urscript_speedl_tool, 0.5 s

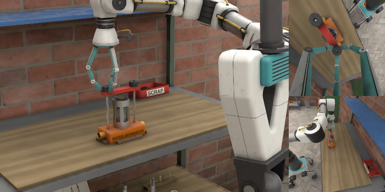R -127 434 1557, 0 100 0, -42 0 -91, 28, tips 0 -20 199, 17 11 199, -18 10 199. Base. Camera 637, 0 29 96, 100 1 0

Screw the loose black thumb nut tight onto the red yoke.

speedl(in_tool([-0.002, 0.001, 0.000, -0.01, -0.01, 2.17]), a=5)
rq_move(236)
set_thumb([0.000, 0.000, 0.000])
set_index([-0.002, 0.000, -0.001])
set_middle([0.000, 0.000, 0.000])
set_base([0.000, 0.000, 0.000])
